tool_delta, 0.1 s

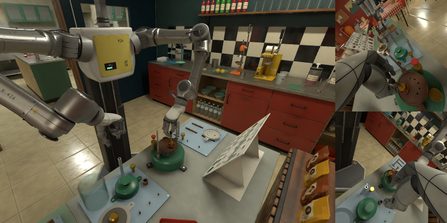R -214 396 490, 0 100 0, 47 0 88, 21, tips 14 25 134, 16 77 136, 7 47 80, -11 43 71. L 14 487 669, 0 100 0, 59 0 80, 26, tips 15 -30 134, 25 -72 135, 7 -72 135, -11 -43 71. Base. Camera 700, 0 48 88, 100 0 0

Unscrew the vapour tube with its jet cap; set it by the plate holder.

R500500500500500500499t500500500i500500500m500500500r500500500 L498501500501501553499t500501500i500500500m500500500r500500500 B500500500
